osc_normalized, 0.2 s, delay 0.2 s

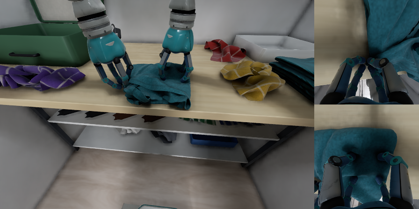R 507 -15 831, 6 5 -100, -71 -70 -7, 70, tips 0 -41 123, 41 0 123, 0 42 124, -41 0 123. L 438 134 827, 7 -17 -98, 70 -69 16, 10, tips 0 11 123, 13 0 123, 0 -12 124, -13 0 123. Base. Head 5 42. Camera 161 7 1000, 74 7 -67, 9 -100 0

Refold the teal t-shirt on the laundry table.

[0.000, 0.000, 0.000, 0.000, 0.000, 0.000, -0.11, 0.000, 0.000, 0.000, 0.000, 0.000, 0.000, 0.000, 0.000, 0.000, 0.000, 0.000, 0.000, 0.000, -0.007, 0.001, 0.000, 0.000, 0.000, 0.99, 0.000, -0.024, -0.001, -0.020, 0.000, -0.002, 0.000, 0.026, 0.005, 0.021, 0.000, -0.001, 0.000, 0.000, 0.000, 0.000, 0.000]
